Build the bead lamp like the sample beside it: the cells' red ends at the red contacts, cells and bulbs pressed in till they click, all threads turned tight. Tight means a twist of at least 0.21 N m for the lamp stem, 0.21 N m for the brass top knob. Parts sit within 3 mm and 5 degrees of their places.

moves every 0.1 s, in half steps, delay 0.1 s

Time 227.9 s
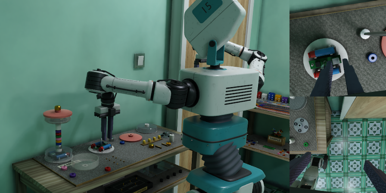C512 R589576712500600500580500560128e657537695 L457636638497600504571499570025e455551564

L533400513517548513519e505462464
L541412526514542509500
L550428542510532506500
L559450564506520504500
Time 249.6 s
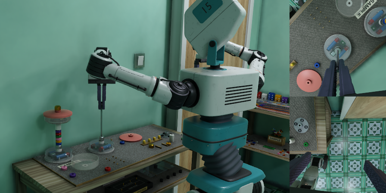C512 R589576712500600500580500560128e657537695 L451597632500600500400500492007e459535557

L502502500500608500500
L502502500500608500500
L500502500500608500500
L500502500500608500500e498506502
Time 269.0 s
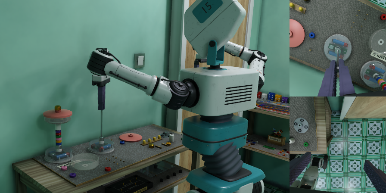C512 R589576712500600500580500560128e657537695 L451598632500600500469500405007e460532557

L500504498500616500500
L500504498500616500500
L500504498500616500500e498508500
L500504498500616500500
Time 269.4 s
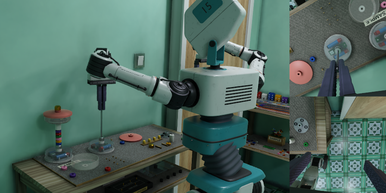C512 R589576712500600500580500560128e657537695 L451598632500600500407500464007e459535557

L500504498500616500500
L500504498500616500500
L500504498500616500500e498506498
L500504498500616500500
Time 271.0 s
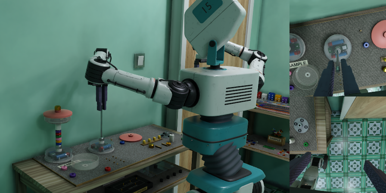C512 R589576712500600500580500560128e657537695 L451598632500600500572500569016e457540557

hold
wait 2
L500500500500464500500
L500500500500426500500
L500500500500406500500
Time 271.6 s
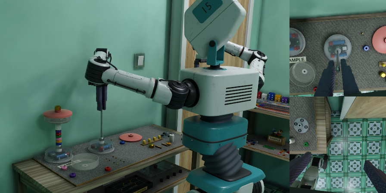C512 R589576712500600500580500560128e657537695 L451598632500600500557500582016e457540557

L500500500500394500500e504488498
L500500500500388500500
L500498500500388500500
L500500500500388500500
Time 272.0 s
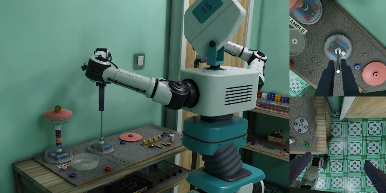C512 R589576712500600500580500560128e657537695 L451598632500600500480500598016e458538557

L500500500500388500500
L500500500500388500500e504488498
L500500500500388500500
L500500500500388500500
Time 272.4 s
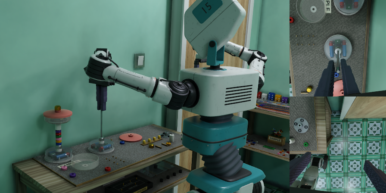C512 R589576712500600500580500560128e657537695 L451598632500600500413500549016e458537557

L500500500500388500500
L500500500500388500500e504486498
L500500500500388500500
L500498500500388502500
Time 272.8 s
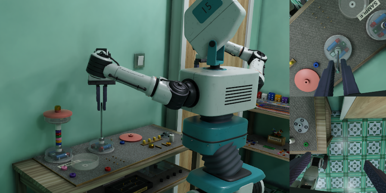C512 R589576712500600500580500560128e657537695 L451598632501600500406500466016e459535557

L500500500500388502500
L500500500500388500500e506486500
L500500500500388500500
L500500500500386500500
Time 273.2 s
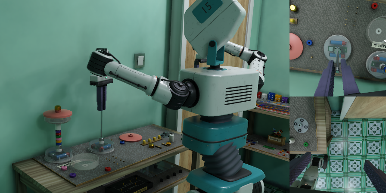C512 R589576712500600500580500560128e657537695 L451598631500600500465500406016e460532557

L500500500500386500500
L500500500500388500500e506486500
L500500500500390500500
L500500500500400500500
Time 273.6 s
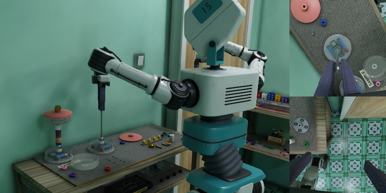C512 R589576712500600500580500560128e657537695 L451598632500600500548500412016e461530557

L500500500500416500484
L500500500500452500500
L500500500500484500500
hold
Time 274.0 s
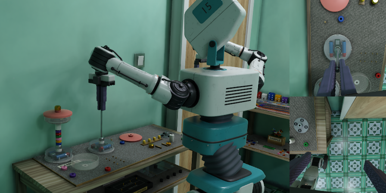C512 R589576712500600500580500560128e657537695 L451598632500600500585500447007e461528557

hold
hold
L500502500500536500500
L502502500500572500500e498504500
L502502500500594500500
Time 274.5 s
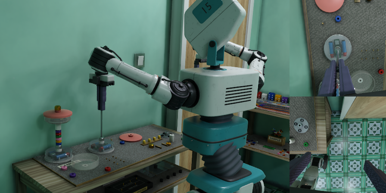C512 R589576712500600500580500560128e657537695 L451598632500600500573500432007e461529557

L502502500500606500500
L500504500500610500500
L500504500500610500500e496510498
L500504498500610500500
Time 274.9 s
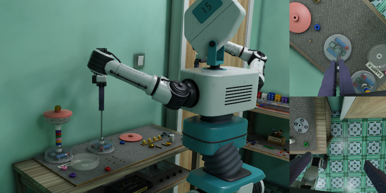C512 R589576712500600500580500560128e657537695 L451598632500600500502500400007e460531557

L502502498500610500500
L502504498500610500500
L500504498500612500500e498506498
L500504500500612500500
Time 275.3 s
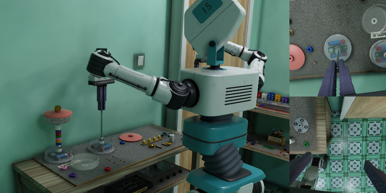C512 R589576712500600500580500560128e657537695 L451598632500600500427500432007e459534557

L500504500500610500500
L500504498500610500500
L500506498500610500500
L500506498500610500500e498508498
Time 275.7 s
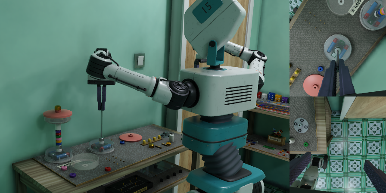C512 R589576712500600500580500560128e657537695 L451598632500600500401500510007e458536557

L500508498500610500500
L500508498500608500500
L500508498500604500500
L500508498500590500500
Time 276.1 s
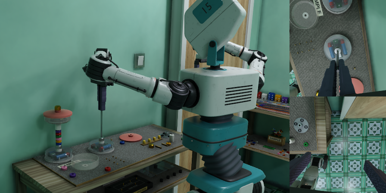C512 R589576712500600500580500560128e657537695 L451598632500600500440500580007e458538557

L500508498500576500500e498504500
L500508498500570500500e500498498
L500508498500570500500
L500508498500570500500
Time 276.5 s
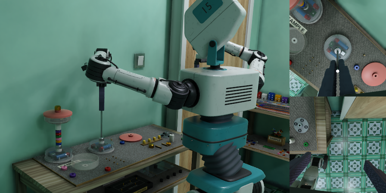C512 R589576712500600500580500560128e657537695 L451598632500600500496500600007e458538557

L498508498500568500500
L500508500500562500500
L500508500500552500535
L500504500500532500500
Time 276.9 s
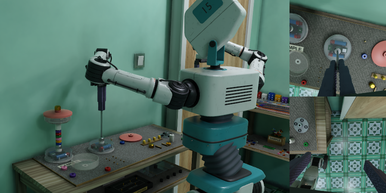C512 R589576712500600500580500560128e657537695 L451598632500600500543500590007e457540557

L498500500
hold
L500498500
hold
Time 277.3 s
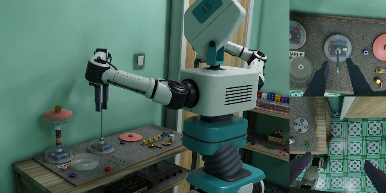C512 R589576712500600500580500560128e657537695 L451598632500600500551500586043e457540557

hold
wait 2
L500514500502494506500
L502532502507488514500
L500556502513480528500
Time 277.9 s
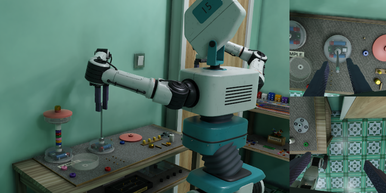C512 R589576712500600500580500560128e657537695 L451599632498600501550500587043e457541557

L498576500517472537500e497514474
L496588500518468543500
L494588502516468545500
L494584500512470544500
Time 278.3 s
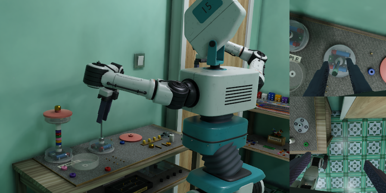C512 R589576712500600500580500560128e657537695 L450615632470595509532501595043e456544553

L496574498509474538500
L498560500507482524500
L498544500504492512500
L498530500
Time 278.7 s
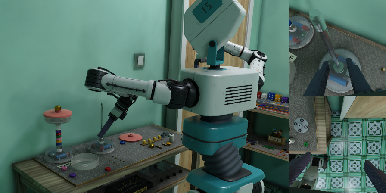C512 R589576712500600500580500560128e657537695 L450632632445583507513500599043e456550564

L498518500500498500500
hold
hold
hold
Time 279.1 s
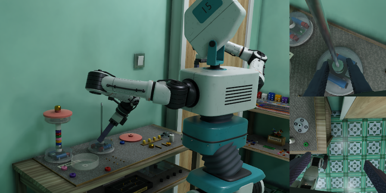C512 R589576712500600500580500560128e657537695 L449636632443582506511500599043e456552566

L500500500500502500460
L500500500500500500460
L500500500500500500460
hold
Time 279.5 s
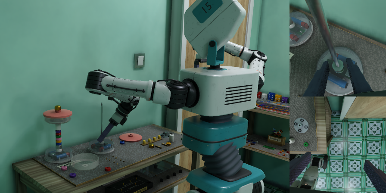C512 R589576712500600500580500560128e657537695 L449636632443582507511500599043e456552566

L500500500500500500464
hold
L500502500
L500506500500502500500
L500508500500514500500
L500508500500528500500
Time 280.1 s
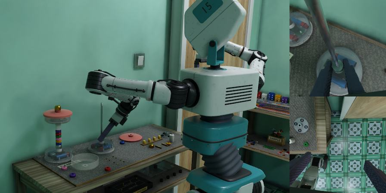C512 R589576712500600500580500560128e657537695 L449636632443582508513500599027e456552566

L500510502500538500500
L502510502498546498500
L502510502498550498500e499498432
L502510502498548498500e501500430
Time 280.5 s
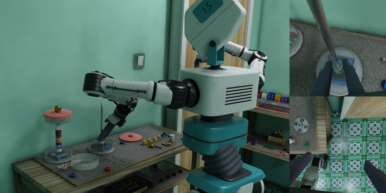C512 R590576712500600500580500560128e657537695 L449636632447581524541500591027e455553556

L504510500498550498500e505516424
L506510500498550498500e509524428
L504508500498544498500e512520439
Re500498498 L502508500500534498500e510516452
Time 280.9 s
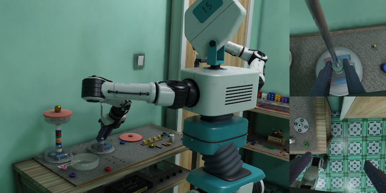C512 R590576712500600500580500560128e657537695 L450637633459582540570500572028e456555540

L500506500500522500500e507512470
L500504500
L498500502
L498498502
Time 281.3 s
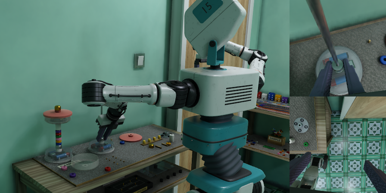C512 R589576712500600500580500560128e657537695 L450637633464582545578500563027e457557533

L498496502
hold
hold
L500496502500500500513
